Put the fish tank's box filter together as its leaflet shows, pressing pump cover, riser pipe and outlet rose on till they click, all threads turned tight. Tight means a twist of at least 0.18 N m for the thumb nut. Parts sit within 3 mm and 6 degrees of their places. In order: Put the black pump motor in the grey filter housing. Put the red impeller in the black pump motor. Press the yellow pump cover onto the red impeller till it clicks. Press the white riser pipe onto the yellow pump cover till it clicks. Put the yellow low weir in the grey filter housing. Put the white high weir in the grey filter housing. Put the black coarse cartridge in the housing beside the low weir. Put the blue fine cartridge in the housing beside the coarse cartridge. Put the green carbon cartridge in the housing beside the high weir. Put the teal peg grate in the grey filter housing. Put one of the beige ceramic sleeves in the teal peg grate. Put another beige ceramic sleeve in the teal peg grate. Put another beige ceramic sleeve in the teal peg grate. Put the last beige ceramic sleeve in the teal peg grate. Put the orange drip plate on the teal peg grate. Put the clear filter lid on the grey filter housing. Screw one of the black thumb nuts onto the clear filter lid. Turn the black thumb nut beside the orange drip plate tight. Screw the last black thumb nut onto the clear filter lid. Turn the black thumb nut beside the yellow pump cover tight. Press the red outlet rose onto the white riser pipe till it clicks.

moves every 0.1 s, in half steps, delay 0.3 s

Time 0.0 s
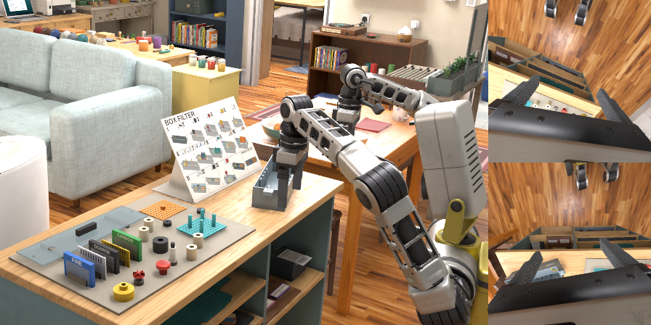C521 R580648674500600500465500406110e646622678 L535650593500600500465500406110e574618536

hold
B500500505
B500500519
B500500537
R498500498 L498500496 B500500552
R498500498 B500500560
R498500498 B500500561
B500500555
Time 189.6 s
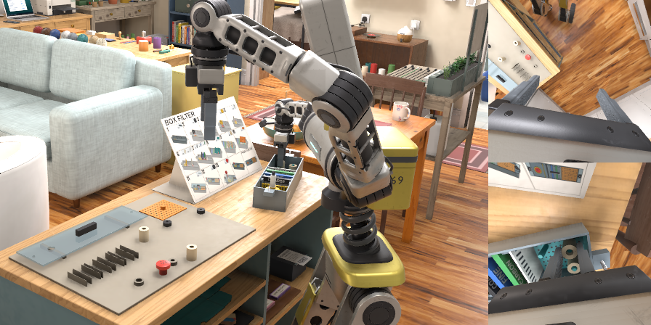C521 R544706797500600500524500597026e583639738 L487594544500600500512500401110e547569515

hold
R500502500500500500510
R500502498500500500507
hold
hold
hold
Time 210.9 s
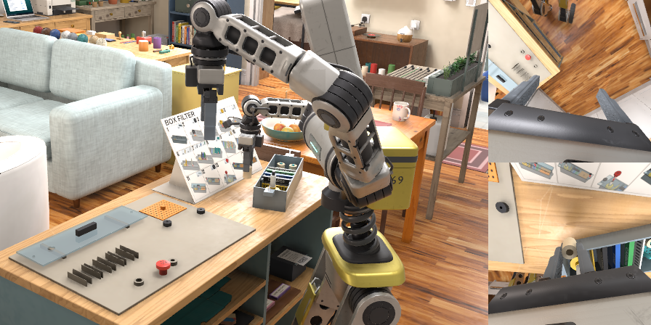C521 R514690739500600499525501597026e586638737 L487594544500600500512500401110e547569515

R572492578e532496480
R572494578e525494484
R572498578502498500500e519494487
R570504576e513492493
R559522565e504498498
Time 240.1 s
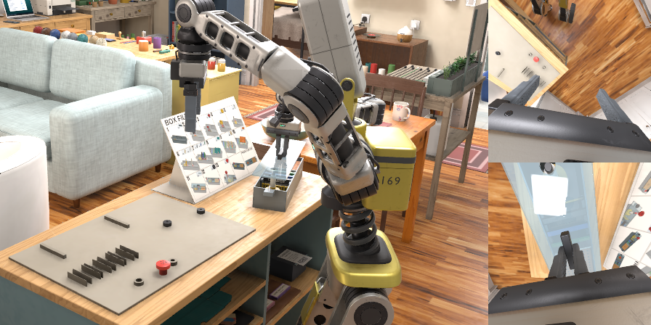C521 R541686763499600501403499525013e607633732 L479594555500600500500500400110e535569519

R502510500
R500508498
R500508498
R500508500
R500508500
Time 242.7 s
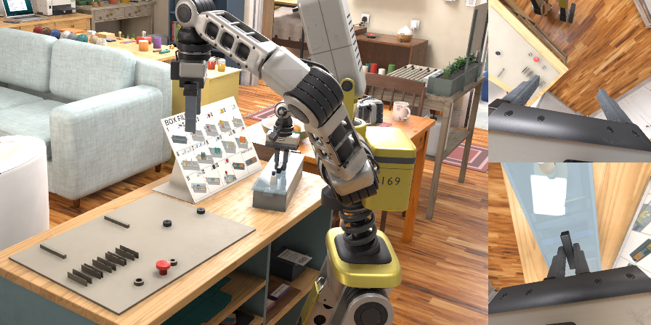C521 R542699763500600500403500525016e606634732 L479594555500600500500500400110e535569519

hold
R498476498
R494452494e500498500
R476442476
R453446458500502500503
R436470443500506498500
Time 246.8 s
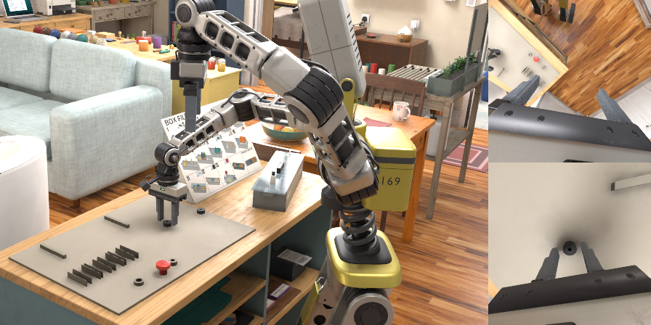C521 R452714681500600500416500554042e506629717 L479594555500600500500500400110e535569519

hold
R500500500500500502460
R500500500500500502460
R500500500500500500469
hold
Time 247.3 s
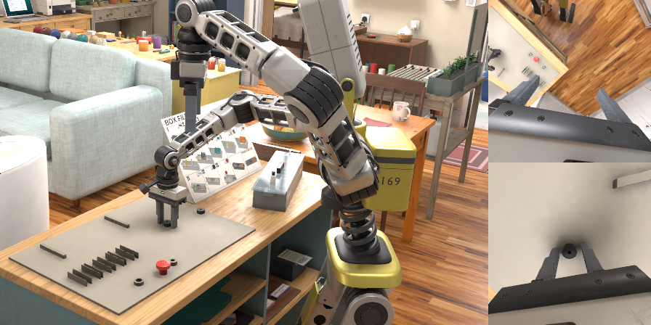C521 R452716681500600500417500556042e506630717 L479594555500600500500500400110e535569519

hold
hold
R506480506
R513462515
R529458538
R546464560
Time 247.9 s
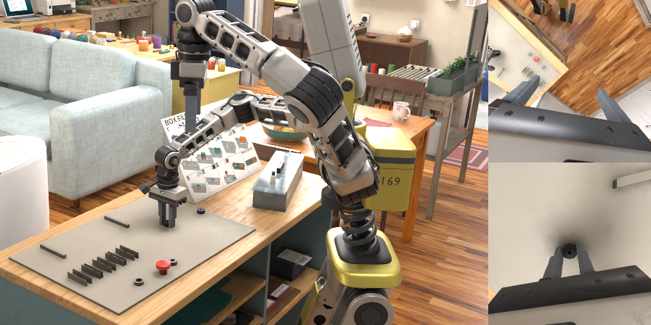C521 R452716681500600500417500556026e506630717 L479594555500600500500500400110e535569519

R558470575e567476563
R564476579e577482562
R566482581e586490557
R566482583e588494549 Le500498500
R566482583
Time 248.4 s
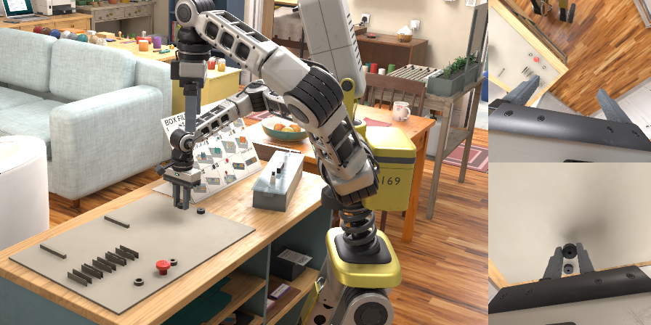C521 R462707693499600500417499556026e518624729 L479594555500600500500500400110e535569519

R568482581
R566482581
R566482581
R566482581
R566482583
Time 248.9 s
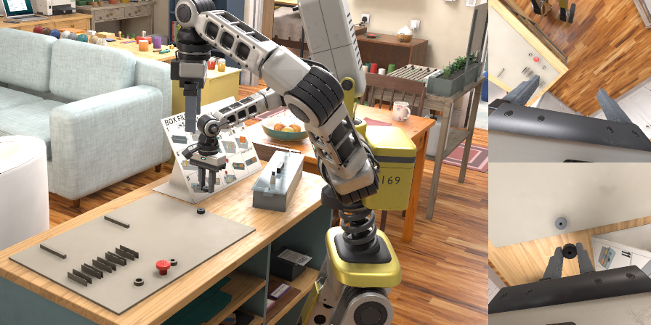C521 R482701718499600500417500556026e543623742 L479594555500600500500500400110e535568519

R566482583e586518499
R566482583e581522494
R566484583
R566482581
R566482581
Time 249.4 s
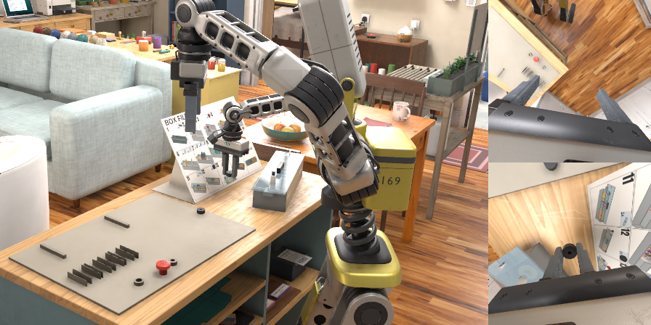C521 R498696738499600500417500556026e568626746 L479594555500600500500500400110e535569519

R566482583
R566482583e541510487
R566482581e533510489
R564482581e523506492
R564482583e517502493
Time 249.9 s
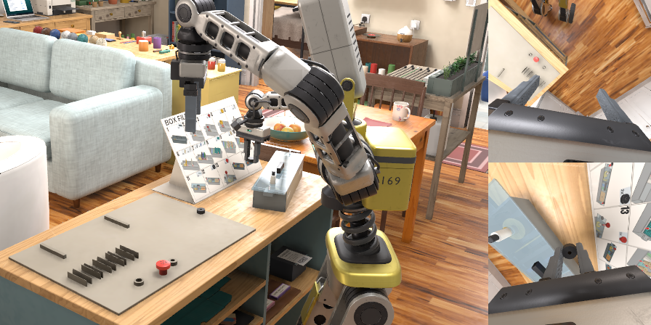C521 R518691763500600500417500556026e585629743 L479594555500600500500500400110e535569519

R566482583e512498495
R566482581e504496498
R566482581e494498502
R564484583
R560494577
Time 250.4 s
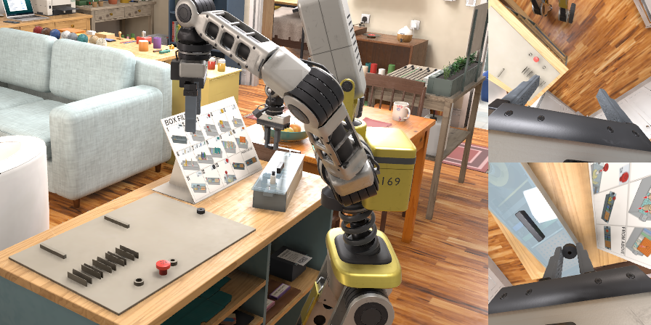C521 R536686786500600499417500556026e592631740 L479594555500600500500500400110e535569520

R551504566
R533514545
R516520523
R505516508
R500508504502502500500
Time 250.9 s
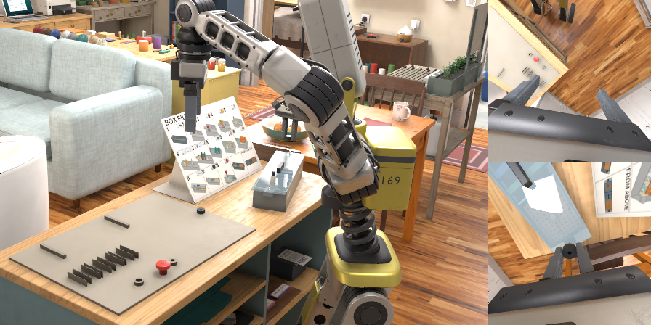C521 R552684805500600499417500556026e587629742 L479594555500600500500500400110e535568519

R500502502
hold
hold
hold
hold
R500512500
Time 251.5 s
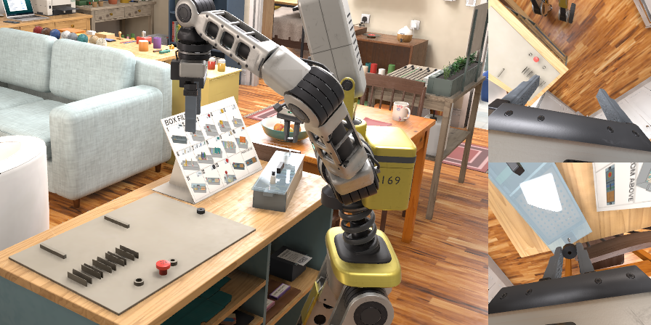C521 R553687808500600500417500556026e585629743 L479594555500600500500500400110e535568519

R500524500
R500528502
R500526502
R500522502
R502518500e498512502
R502512500
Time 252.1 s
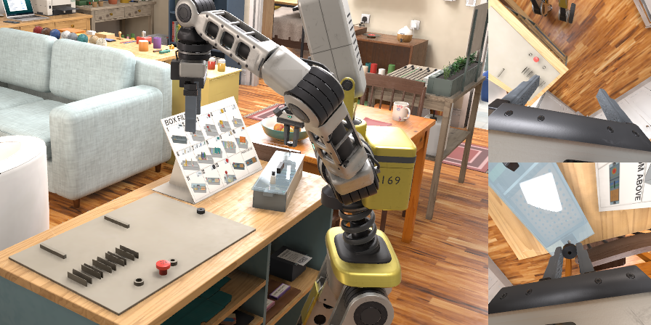C521 R553692808500600500417500556026e584630743 L479594555500600500500500400110e535568519

R502510500
R500508500
R500510500
R500514500
R500518500
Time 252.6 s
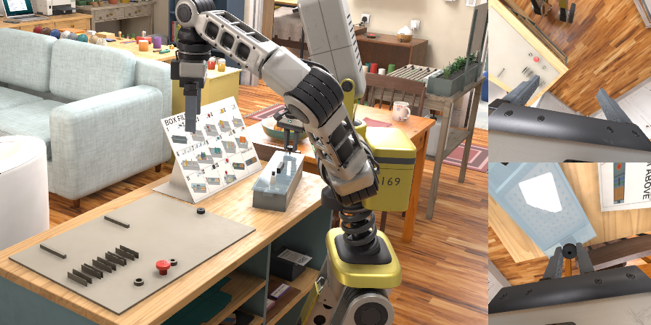C521 R553695808500600500417499556026e584632743 L479594555500600500500500400110e535569520

hold
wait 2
R500512500
R500502500
R500492500
R500480500
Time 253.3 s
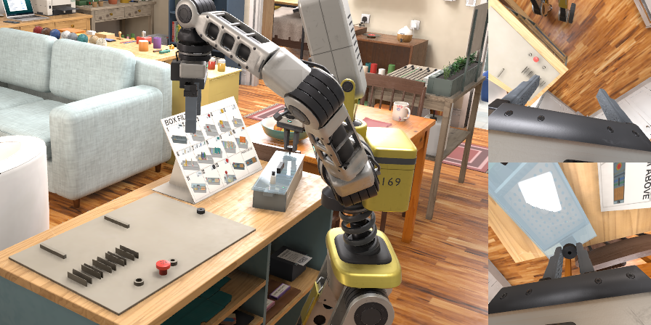C521 R553696808500600501417499556026e583631743 L480594554500600500500500400110e535569520

R500474498
R500476500
R500484500
R500488500
hold
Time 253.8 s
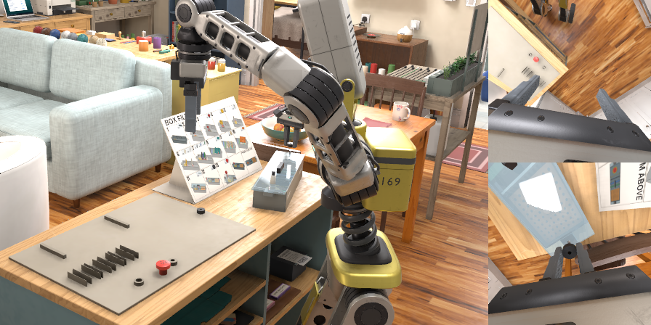C521 R553691808500600500417499556026e584630743 L479594555500600500500500400110e535569520

R500498500
hold
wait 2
R500508498
R498518498
R498520498
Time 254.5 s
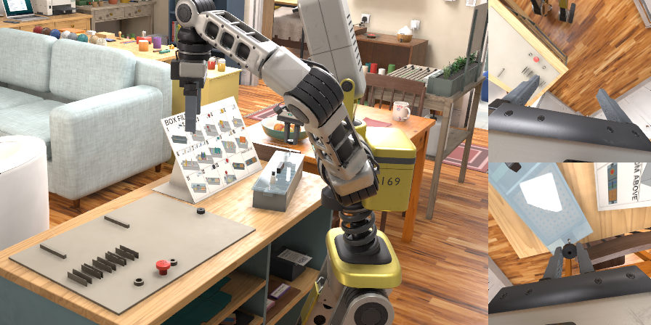C521 R553689808500600500417500556026e584630743 L479594555500600500500500400110e535569520

R498518498
R500516498
R500514500
R500510500
R500508500
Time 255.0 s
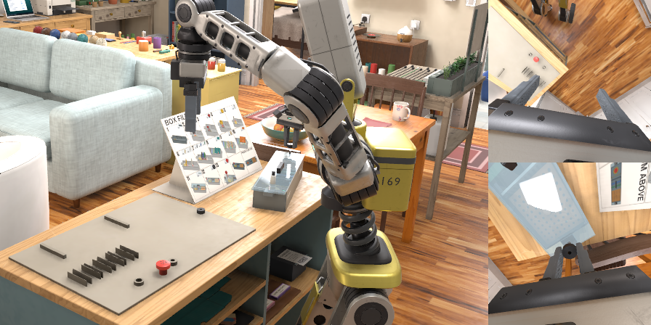C521 R553693807500600500417500556026e585630743 L479594555500600500500500400110e535569520

R500508500
R500508500
R500510500498500500500
R500510500
hold
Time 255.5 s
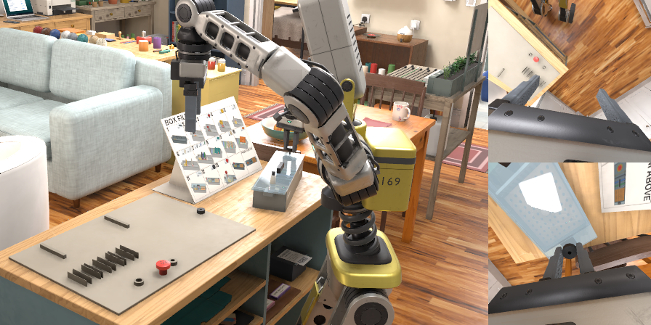C521 R553696807500600500417499556026e584631743 L479594555500600500500500400110e535569520

hold
hold
R500504498500544500500e502510500
R500504498500590500500
R500504498498608500500
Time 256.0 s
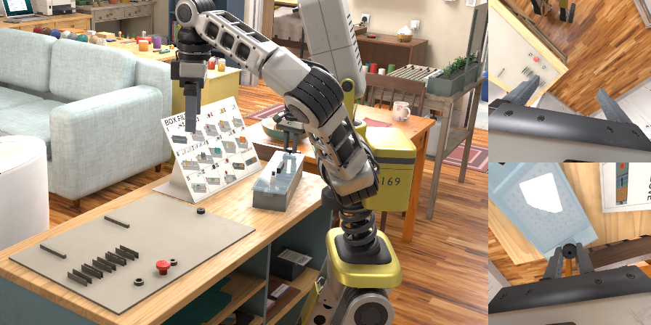C521 R553697807500600500417500556026e583631743 L479594555500600500500500400110e535569520

R500504498498610500500
R500504498500610500500e506504496
R500504498498610500500
R500502498498612500500
R500502498498612500500e502506496
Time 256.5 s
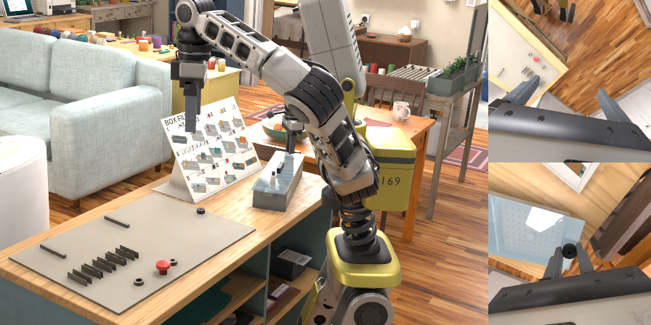C521 R553698807500600500486500599026e583631743 L479594555500600500500500400110e535569519

R500502498498610500500
R500502498498610500500
R500502498498610500500
R500502498498610502500e504502496
R500502498498608502500
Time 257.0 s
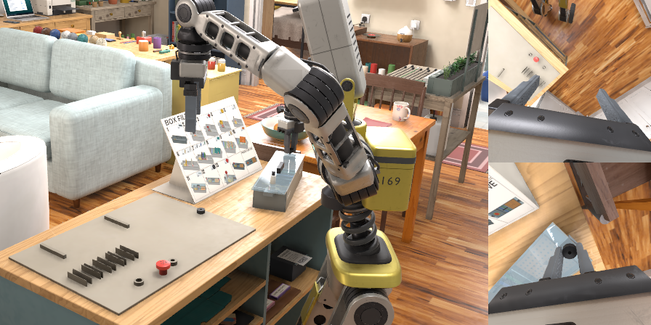C521 R553698808500600500571500570026e583632743 L479594555500600500500500400110e535569519

R500502498498608500500
R500502498498610500500e500502498
R500502498498610502500
R500502498498608500500
R500502498498608500500e500502498
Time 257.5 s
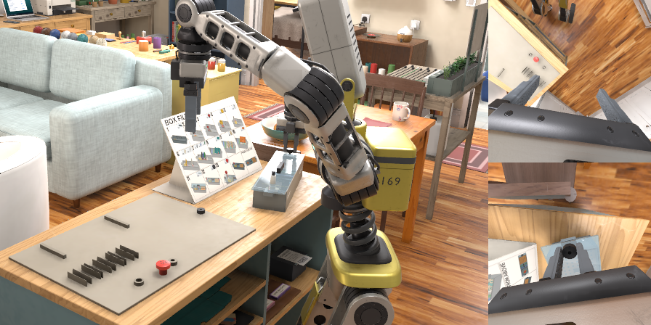C521 R553698808500600500594500465026e583631743 L479594555500600500500500400110e535569520

R500502498500610500500
R498502498498610500500
R498502498498610500500e498502500
R500502498498608500500
R500502498498608502500
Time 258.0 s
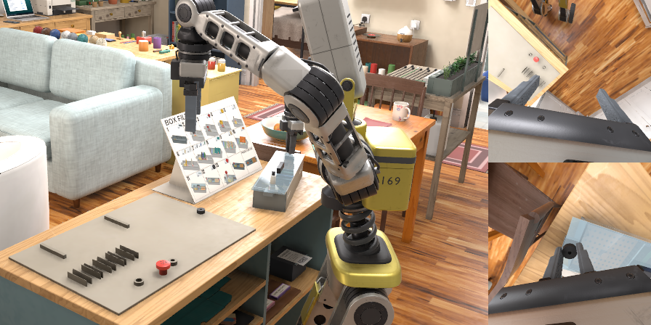C521 R553698808500600500528500404026e584632743 L479594555500600500500500400110e535569519

R500502498498602500500e498502500
R500502498498564500500
hold
hold
hold
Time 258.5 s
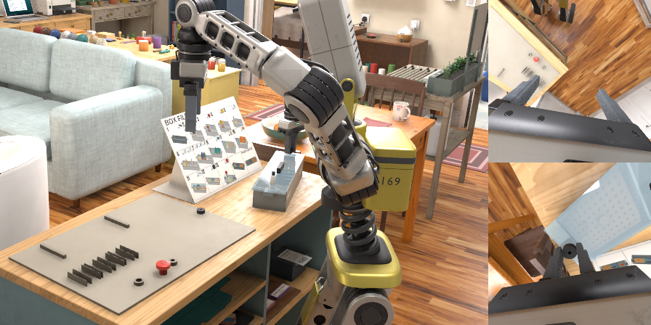C521 R553698807500600500430500429026e583632743 L479594555500600500500500400110e535569520

R500500500500500500500
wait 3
R500500500500500500510
R500500500500500500509
hold
hold
R500500500500482500500
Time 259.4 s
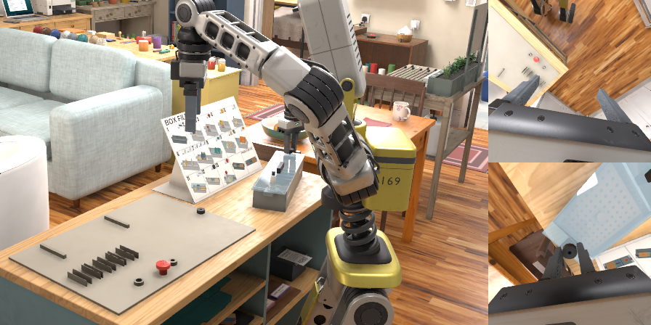C521 R553698807500600500427500432027e583632743 L479594555500600500500500400110e535569519

R498500500500440502500
R498500498500406502500
R500500498500394500500e500504500
R500500500500392500500
R500502500500390500500
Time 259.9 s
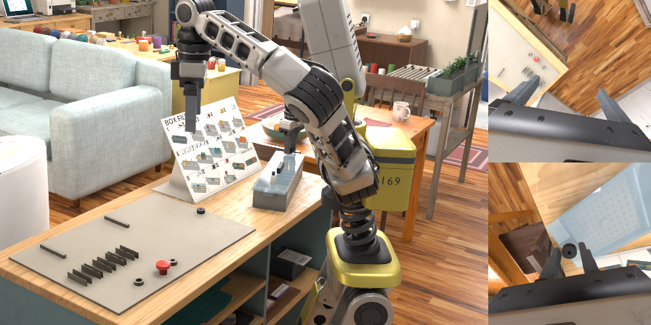C521 R553698807499600500450500413035e583632743 L479594555500600500500500400110e535569519

R500502500502390500500
R500500500502392500500e502504500
R500500500502392500500
R500500500500390500500
R500500500500390500500e498502500
